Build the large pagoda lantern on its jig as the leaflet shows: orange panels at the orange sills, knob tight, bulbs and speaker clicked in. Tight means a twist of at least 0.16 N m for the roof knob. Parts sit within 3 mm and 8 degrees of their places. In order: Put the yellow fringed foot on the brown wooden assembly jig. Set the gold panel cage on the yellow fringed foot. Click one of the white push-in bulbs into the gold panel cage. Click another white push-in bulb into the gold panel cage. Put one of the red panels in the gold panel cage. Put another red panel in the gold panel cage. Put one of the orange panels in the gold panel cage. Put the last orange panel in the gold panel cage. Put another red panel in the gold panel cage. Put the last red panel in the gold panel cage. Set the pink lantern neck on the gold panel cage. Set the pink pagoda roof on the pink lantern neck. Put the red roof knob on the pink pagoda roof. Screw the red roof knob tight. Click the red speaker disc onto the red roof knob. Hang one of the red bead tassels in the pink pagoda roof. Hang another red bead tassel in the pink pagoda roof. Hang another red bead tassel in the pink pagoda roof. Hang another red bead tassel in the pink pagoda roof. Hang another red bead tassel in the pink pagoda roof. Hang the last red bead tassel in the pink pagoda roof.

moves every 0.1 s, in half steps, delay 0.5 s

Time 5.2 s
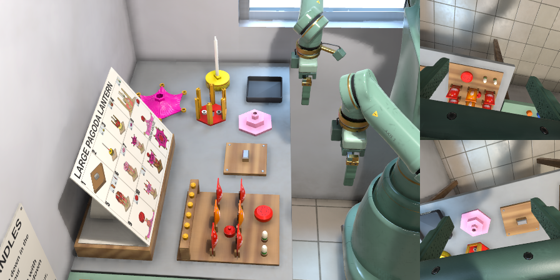C544 R558750553500600500489500401110e576688624 L569734463501600499489500401110e616705416

hold
R502494501 L502494501
R502480501e508468496 L503480500e503480500
R502462501e515442494 L503464500e507460500
R503446500e519428492 L503448500e507446500
R503442500e518430493 L504442501e500448503
R500442500e518432493 L500440500e499450502
R500448500e515440494 L499448502e500452503
R500454500e512444494 L499452502e502452501
R500456500e512448494 L500454500e504450501
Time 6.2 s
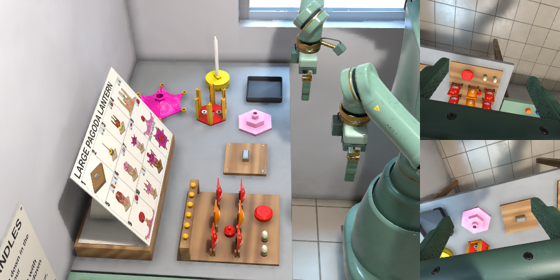C544 R558745554500600500489500401110e577681623 L569728463501600499488500401110e617701416

R500464500e509454494 L500462500e507454500
R499480502e505468496 L499478502e506466499
L499494502
hold
hold
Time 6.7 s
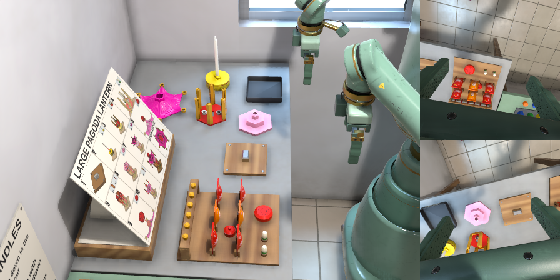C544 R558731553500600500489500401110e581665621 L569714463501600499489499401110e617688416

hold
hold
B501501500
B503503499
B507507498
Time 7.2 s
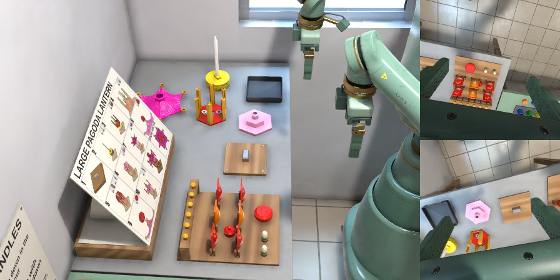C544 R558728553500600500489500401110e583658620 L569711463501600499488499401110e617681416

B511511497
B514515497
B517518496
B520521495
B523524494
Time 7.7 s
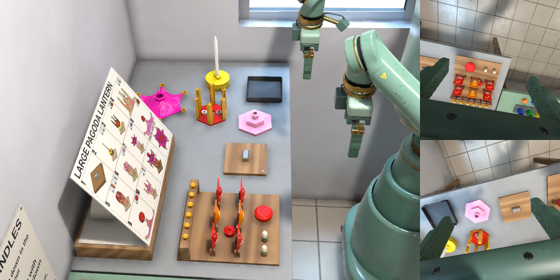C544 R557727553500600499489499401110e582658620 L568711463501600499488499401110e617681416

B526526493
B528528492
B529530492
B530532492
B531532492
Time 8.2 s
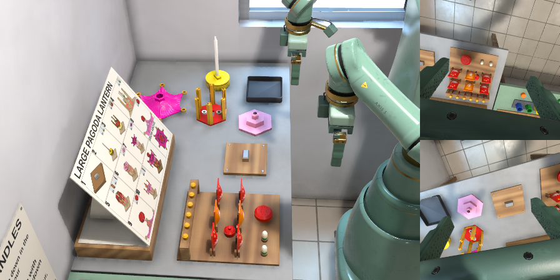C544 R548727547500600499487499401110e574658614 L557711456501600499487499401110e606681410

B531532492
B531531492
B530530493
B528529493
B526527493
